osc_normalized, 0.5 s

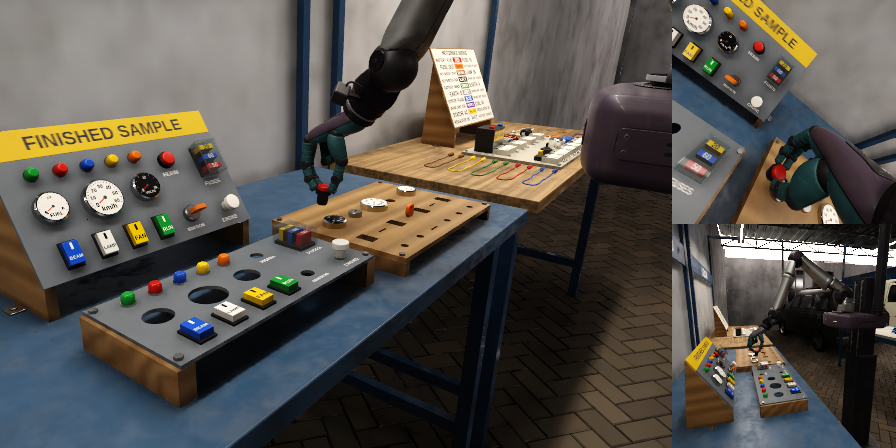R 586 -46 93, 1 0 -100, 100 0 1, 19, tips 15 28 124, 24 63 125, 7 62 126, -10 42 56, -22 41 51. Base. Camera 58 682 335, 53 -78 -33, -82 -57 4

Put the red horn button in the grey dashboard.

[-0.025, 0.739, -0.032, 0.000, 0.000, 0.000, 0.92, 0.000, 0.000, 0.000, 0.000, 0.000, 0.000, 0.000, 0.000, 0.000, 0.000, 0.000, 0.000, 0.000, 0.000, 0.000, 0.000, 0.000, 0.000]
